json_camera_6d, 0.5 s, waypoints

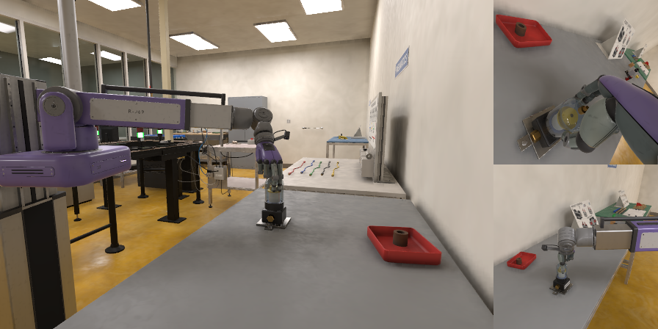R 84 63 884, 1 99 14, 17 14 -98, 50, tips 12 14 122, 23 80 123, 6 79 123, -8 29 66, -17 30 58. Base. Camera 312, -1 -99 -14
{"arm": {"position": [0.084, 0.063, 0.884], "rotation": [0.986, -0.032, 0.165, 0.168, 0.136, -0.976], "gripper": 0.050, "thumb": [0.012, 0.014, 0.122], "index": [0.023, 0.080, 0.123], "middle": [0.006, 0.079, 0.123], "ring": [-0.008, 0.029, 0.066], "little": [-0.017, 0.030, 0.058]}, "base": [0.000, 0.000, 0.000]}

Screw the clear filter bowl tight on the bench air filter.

{"arm": {"position": [0.085, 0.064, 0.885], "rotation": [0.987, -0.030, 0.157, 0.160, 0.136, -0.978], "gripper": 0.056, "thumb": [0.010, 0.010, 0.122], "index": [0.024, 0.083, 0.123], "middle": [0.006, 0.082, 0.123], "ring": [-0.008, 0.029, 0.065], "little": [-0.017, 0.031, 0.057]}, "base": [0.000, 0.000, 0.000]}
